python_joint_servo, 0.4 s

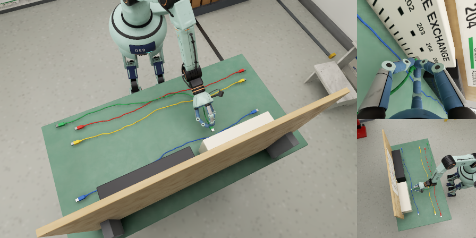R joints -23 46 110 16 -48 50, 618 230 88, 88 17 -44, 39 -79 47, 4, tips 0 -13 146, 2 1 144, -11 9 145. Torso joints 277. Base. Camera 972 -43 1018, -40 13 -91, 22 97 4
arm.servo_j([-0.406, 0.803, 1.914, 0.286, -0.838, 0.872])
arm.gripper.move(0.004)
arm.move_thumb(0.000, -0.013, 0.146)
arm.move_index(0.002, 0.001, 0.144)
arm.move_middle(-0.011, 0.009, 0.145)
torso.move(0.277)
base.move(0.000, 0.000, 0.000)

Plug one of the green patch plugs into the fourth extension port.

arm.servo_j([-0.402, 0.817, 1.879, 0.290, -0.816, 0.867])
arm.gripper.move(0.000)
arm.move_thumb(0.000, -0.003, 0.141)
arm.move_index(-0.004, -0.002, 0.140)
arm.move_middle(-0.001, -0.002, 0.138)
